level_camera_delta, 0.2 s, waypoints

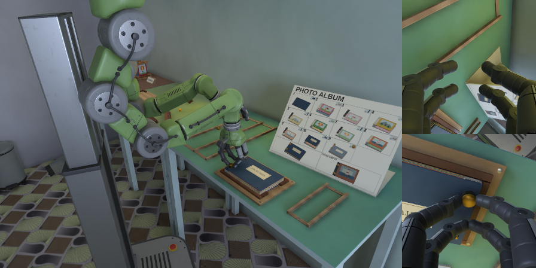R 97 563 860, 5 100 7, -80 0 59, 14, tips 18 -15 146, 18 16 146, -18 5 142, -18 -7 143. L 155 501 1090, 68 73 6, 72 -68 18, 30, tips 18 23 146, 18 -23 146, -18 -23 146, -18 23 147. Base. Camera 611, -2 46 89, 100 5 0

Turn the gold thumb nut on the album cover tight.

R505499493500559500486t500512495i500484494m500494497r500506498 L500500500500500500501t500499500i500500500m500500500r500500500 B500500500
